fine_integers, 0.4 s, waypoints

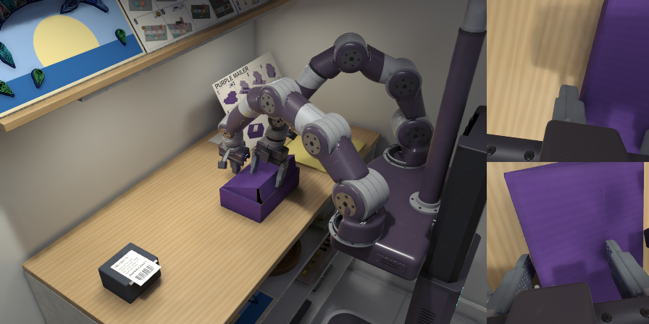R 433 18 109, 14 10 -98, 99 -2 14, 89. L 565 5 78, 15 -27 -95, -99 -4 -14, 0. Base. Camera -198 1006 962, 49 -67 -56, -82 -57 -3
43340,1767,10891,22037,21814,2733,8917,56479,493,7789,21484,-21147,4591,0,0,0,0

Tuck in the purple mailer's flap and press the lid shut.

42771,1754,8655,22727,22601,1265,8996,56553,531,7776,21558,-20979,4526,0,-24,42,2
